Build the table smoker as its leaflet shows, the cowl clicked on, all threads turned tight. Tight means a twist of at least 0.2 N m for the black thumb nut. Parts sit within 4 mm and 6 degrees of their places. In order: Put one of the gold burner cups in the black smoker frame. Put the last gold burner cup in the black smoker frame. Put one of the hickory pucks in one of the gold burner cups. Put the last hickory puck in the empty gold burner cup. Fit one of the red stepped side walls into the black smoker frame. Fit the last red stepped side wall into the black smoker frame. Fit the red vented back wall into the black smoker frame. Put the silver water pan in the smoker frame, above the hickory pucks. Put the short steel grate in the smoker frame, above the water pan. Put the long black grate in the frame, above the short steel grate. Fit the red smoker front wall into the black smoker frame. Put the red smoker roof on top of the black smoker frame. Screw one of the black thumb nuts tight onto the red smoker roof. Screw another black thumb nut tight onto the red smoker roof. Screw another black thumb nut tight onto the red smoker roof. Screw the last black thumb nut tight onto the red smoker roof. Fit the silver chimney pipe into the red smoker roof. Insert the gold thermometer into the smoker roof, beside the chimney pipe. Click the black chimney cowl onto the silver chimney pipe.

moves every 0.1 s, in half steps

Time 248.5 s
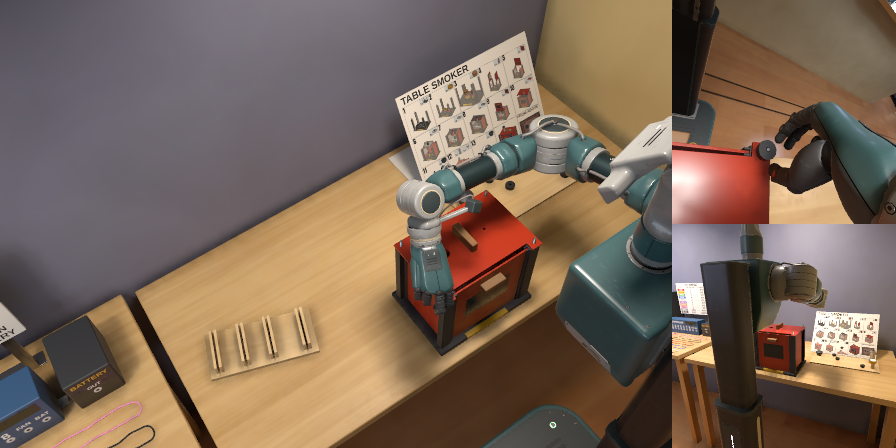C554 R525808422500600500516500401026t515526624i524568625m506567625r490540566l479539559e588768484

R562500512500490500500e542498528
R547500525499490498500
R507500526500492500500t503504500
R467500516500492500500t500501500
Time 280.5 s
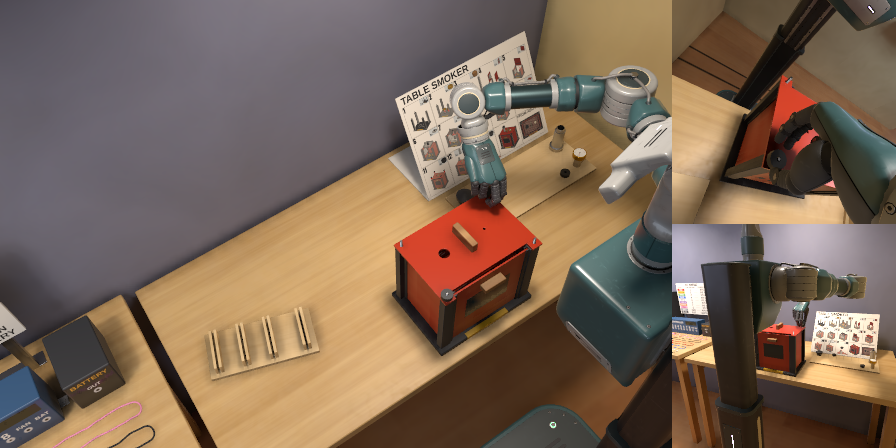C554 R560808488500600500535500406031t513522625i524568625m506568625r490540566l478539560e626755501

R536500531500490500500
R496500524500490500500e483492499
R463500509501492497500
R443500484501492497500
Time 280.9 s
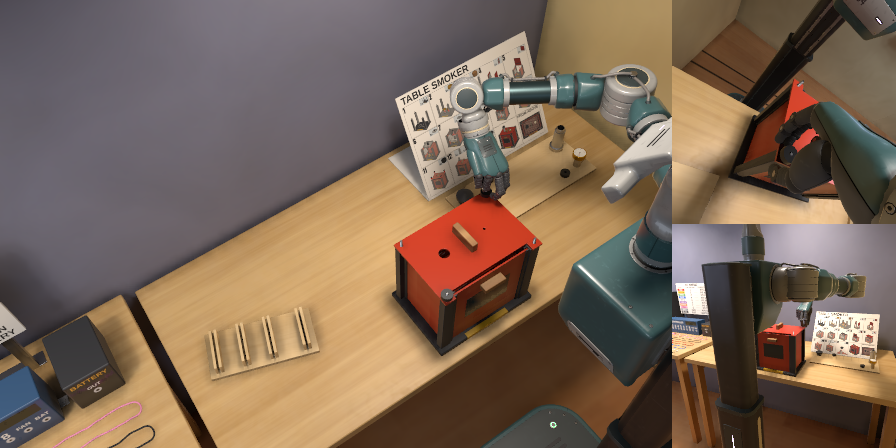C554 R559808492500600500541499409030t515526624i524568625m507573627r490540566l478539560e624755501

R441500467501492502500
R464500461501490502500
R498500468501490502500
R537498488500492500500
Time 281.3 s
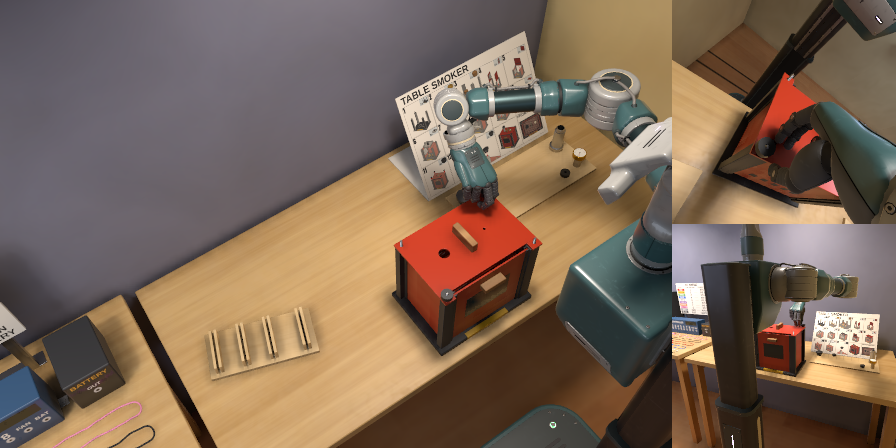C554 R554808486500600500548500412027t515526624i524568625m506568625r490540566l478539560e617755499

R558498513500492500500e546494509
R551498532500492500500e538482507
R531500537502490499500e514476503
R493500523500490500500e480478498
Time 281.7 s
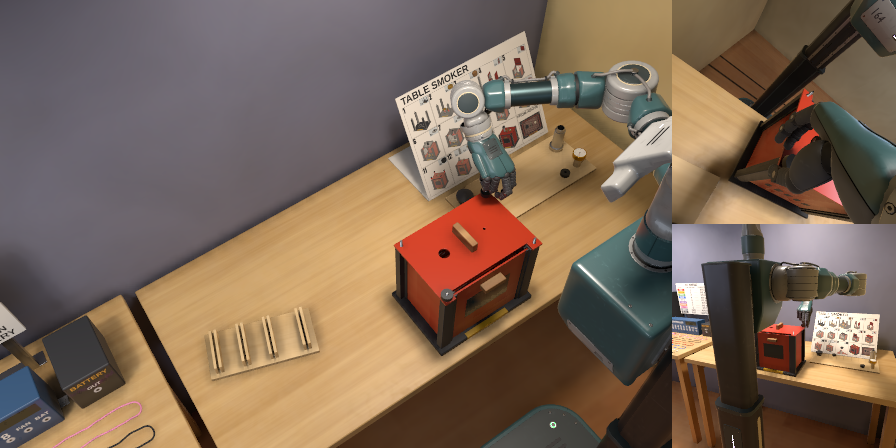C554 R563808492499600500553500415027t515525624i524568625m506568625r490540566l478539560e625753501

R459500502500490500500e448478493
R444500476501492497500e439482489
R447496458502492499500e446488487
R472500456501492502500e472498494
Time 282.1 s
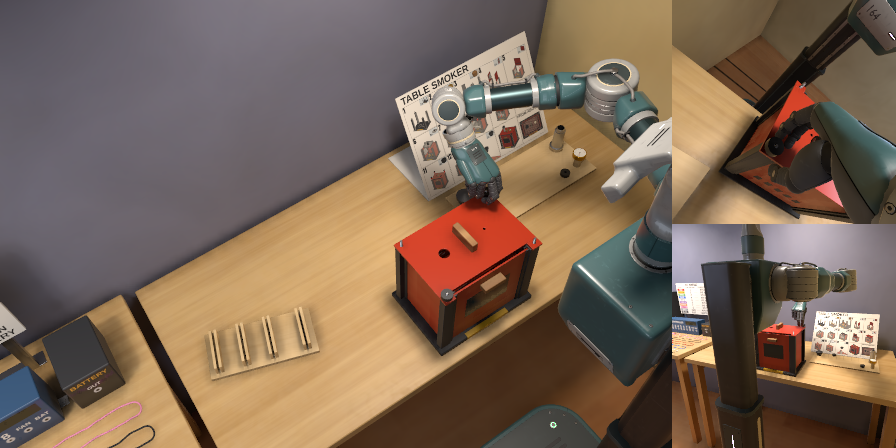C554 R554808488500600500559500419029t515526624i524571626m506568625r490540566l478539560e615749499

R503500467501492502500e503496501
R537500495500492500500
R554498522500490500500
R545498540500490500500
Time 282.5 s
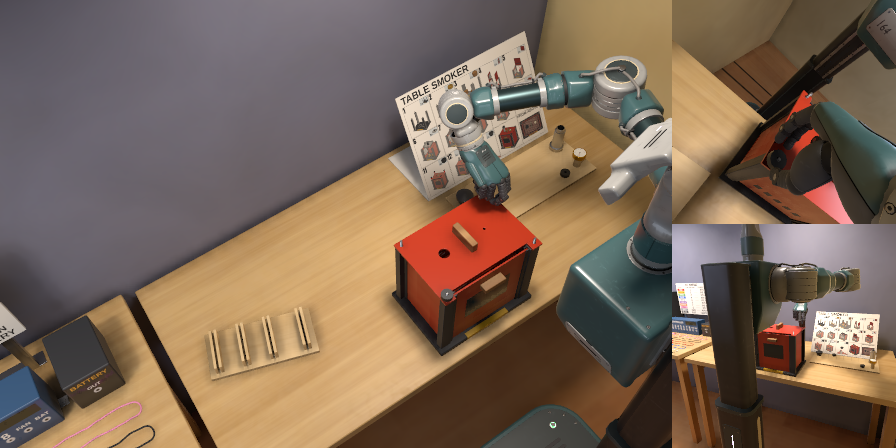C554 R560808489500600500564500423031t512522625i524568625m506568625r490540566l478539560e619748500

R524500542500492500500e508486502
R490500521500492500500e478478495
R459500495500490500500e450484489
R448500467502490499500e446496487
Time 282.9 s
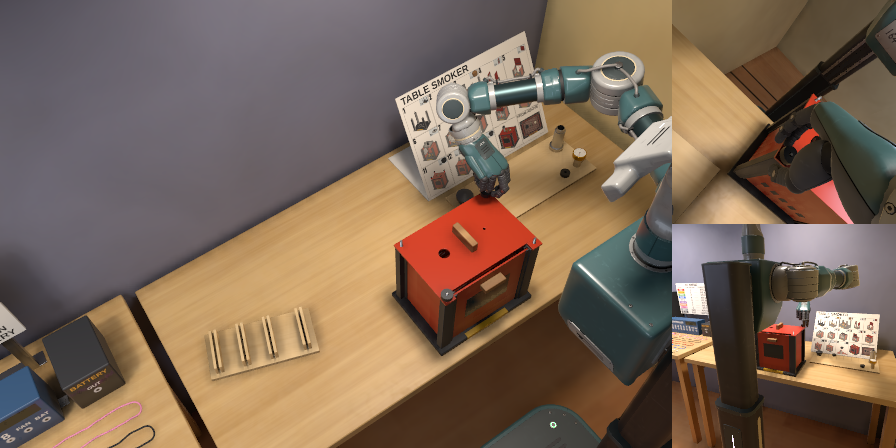C554 R558808492500600499569500428030t515526624i524568625m507573626r490540566l478539560e616745499

R453500449502490499500e454502487
R479500452500492500500e480502494
R504500465500492500500
R515498483
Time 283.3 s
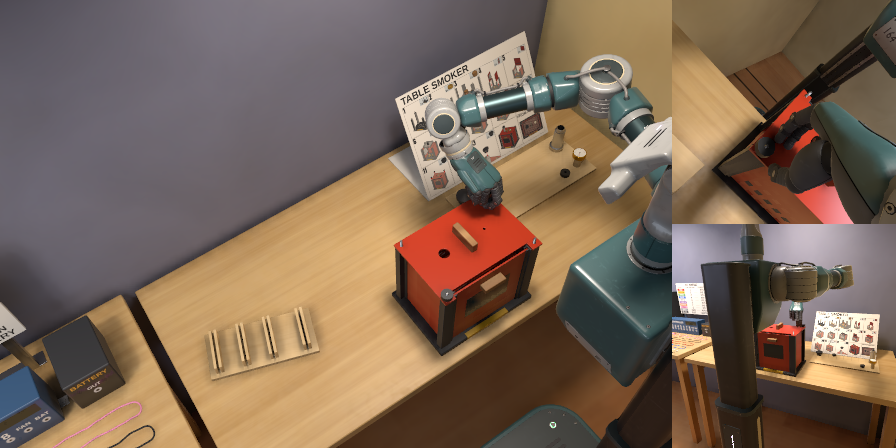C554 R555808484500600500573500432027t515526624i524568625m506568625r490540566l478539560e611745498

hold
hold
hold
hold
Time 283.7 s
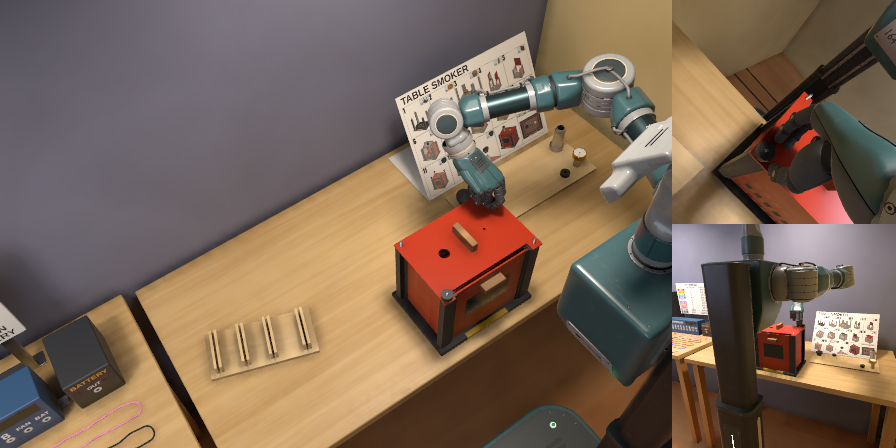C554 R555808484500600500573500432027t515526624i524568625m506568625r490540566l478539560e612745498

hold
R521500515501496502500
R541500535501492502500
R537498547500490500500e528492506
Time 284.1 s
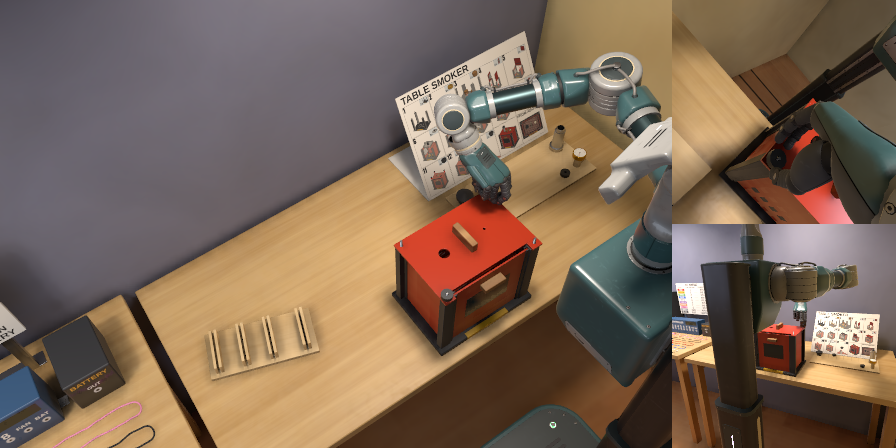C554 R560808489499600500576501435031t512522625i524568625m506567625r490540566l478539560e616745499

R517498546499490498500e502484499
R485498521500490500500e471482492
R460500490502492499500e454488487
R453500459e451498486
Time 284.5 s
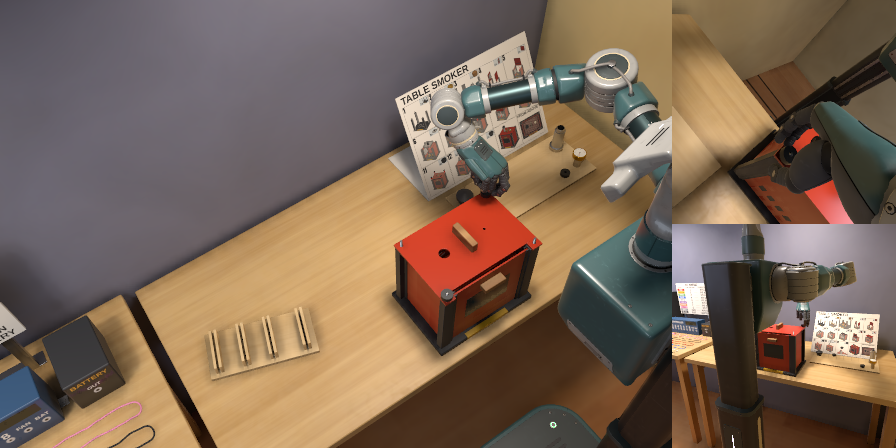C554 R558808492500600500580500440030t515526624i524568625m507573626r490540566l478539560e613742498

R463500445e465500489
R491500470501500502500m499493498
R516498499i498495499
R525498513i499496500m500500499
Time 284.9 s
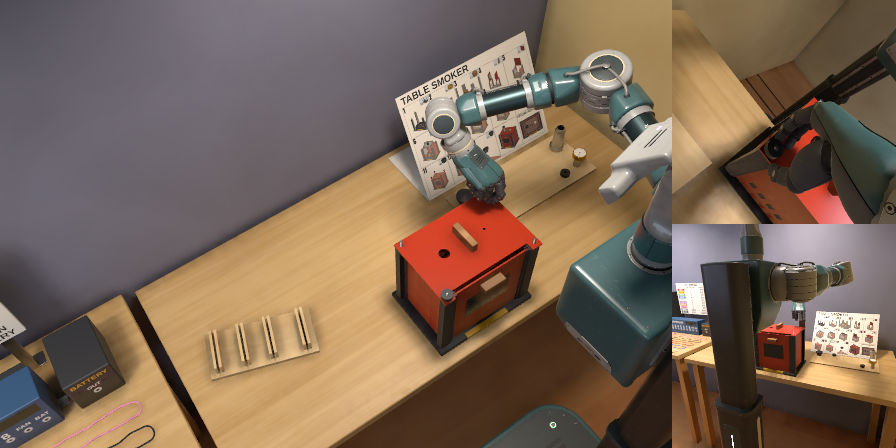C554 R556808488500600500580500440027t515526624i524569625m506567625r490540566l478539560e611741497

Ri499497500m500501500
Ri500498500
Ri501500500
Ri501501500
